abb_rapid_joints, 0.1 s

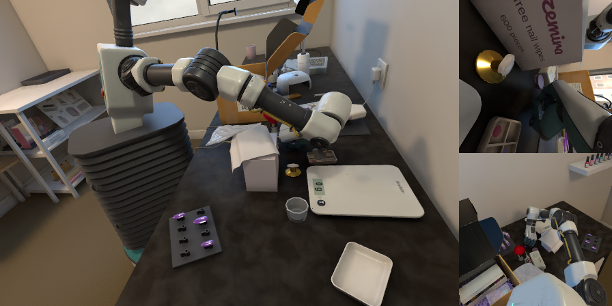R joints -44 110 48 -6 99 -15, 422 -542 753, 42 35 -84, -64 77 1, 0, tips 17 39 106, 19 51 107, 7 44 68, -10 41 60, -22 40 55. Torso joints 137. Base. Camera -16 -1055 1195, 32 77 -55, 87 -47 -16
MoveAbsJ [-43.9,110.2,47.7,-6.0,98.6,-14.8], vmax, fine, tool0;
g_MoveTo 0.0;
Set_thumb [17.2,38.9,105.6];
Set_index [19.4,51.5,107.2];
Set_middle [6.5,43.6,67.9];
Set_ring [-9.8,41.2,60.4];
Set_little [-21.6,40.4,54.6];
Set_torso [137.0];
Set_base [0.0,0.0,0.0];

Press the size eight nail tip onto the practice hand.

MoveAbsJ [-41.1,112.4,49.4,-10.5,97.0,-8.5], vmax, fine, tool0;
g_MoveTo 6.0;
Set_thumb [17.2,30.9,107.6];
Set_index [17.4,62.5,107.2];
Set_middle [6.5,44.6,71.3];
Set_ring [-9.8,41.4,61.5];
Set_little [-21.4,40.5,55.8];
Set_base [0.1,0.1,0.0];
